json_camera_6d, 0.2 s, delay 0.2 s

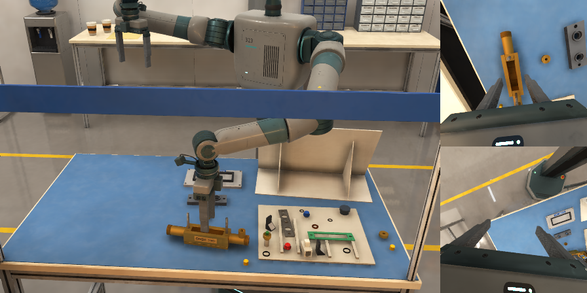R -339 -339 1740, 0 89 45, 83 25 -49, 128. L -38 228 1341, 1 89 45, 23 -44 87, 62. Base. Camera 889, 0 -89 -45
{"right": {"position": [-0.339, -0.339, 1.740], "rotation": [0.552, -0.380, 0.743, 0.834, 0.247, -0.493], "gripper": 0.128}, "left": {"position": [-0.038, 0.228, 1.341], "rotation": [-0.973, -0.099, 0.209, 0.231, -0.443, 0.866], "gripper": 0.062}, "base": [0.000, 0.000, 0.000]}

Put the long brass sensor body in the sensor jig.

{"right": {"position": [-0.339, -0.339, 1.740], "rotation": [0.552, -0.380, 0.743, 0.834, 0.248, -0.493], "gripper": 0.128}, "left": {"position": [-0.041, 0.238, 1.346], "rotation": [-0.976, -0.094, 0.196, 0.217, -0.441, 0.871], "gripper": 0.062}, "base": [0.000, 0.000, -0.001]}
